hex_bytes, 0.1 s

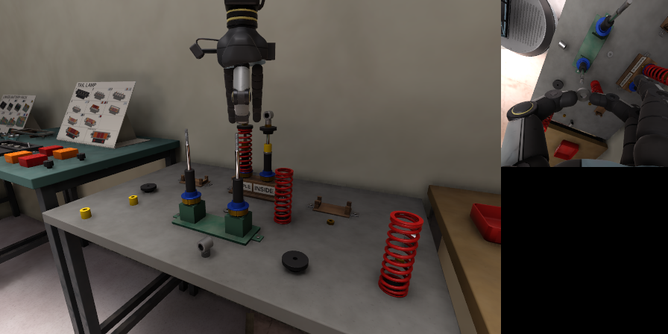R -16 70 557, 0 100 0, 1 0 100, 19, tips 0 -24 158, 30 94 176, 0 18 161, -30 100 174. Camera 343, 0 30 95, 100 0 0

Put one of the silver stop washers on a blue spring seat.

8547EC8407D77E07FFF9E800800800800800800800800800800800800
